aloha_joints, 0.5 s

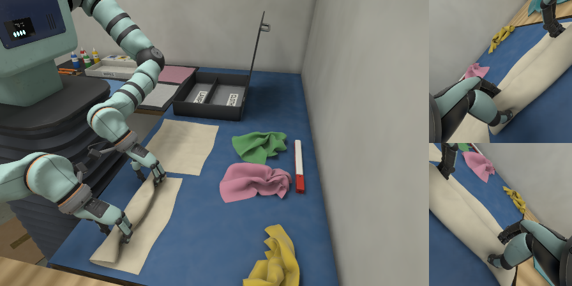R joints 7 52 -45 116 25 -68 80, 358 -251 27, 0 0 -100, 100 2 0, 28, tips 13 20 104, 18 59 105, 4 61 106. L joints 49 8 -86 88 41 -103 131, 352 -73 27, 0 0 -100, -100 -2 0, 23, tips 13 -23 104, 18 -58 106, 3 -59 105. Torso joints 355. Base. Camera 662 -528 527, -21 79 -58, 97 25 0
[0.851, 0.133, -1.499, 1.537, 0.714, -1.796, 2.291, 0.29, 0.013, -0.023, 0.104, 0.018, -0.058, 0.106, 0.003, -0.059, 0.105, 0.123, 0.913, -0.780, 2.022, 0.438, -1.184, 1.395, 0.34, 0.013, 0.020, 0.104, 0.018, 0.059, 0.105, 0.004, 0.061, 0.106, 0.355, 0.000, 0.000, 0.000]

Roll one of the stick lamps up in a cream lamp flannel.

[0.867, 0.145, -1.491, 1.577, 0.751, -1.836, 2.310, 0.17, 0.014, -0.029, 0.104, 0.018, -0.051, 0.105, 0.003, -0.056, 0.105, 0.126, 0.927, -0.767, 2.055, 0.469, -1.216, 1.400, 0.12, 0.014, 0.034, 0.101, 0.018, 0.050, 0.103, 0.004, 0.056, 0.104, 0.355, 0.000, 0.000, 0.000]
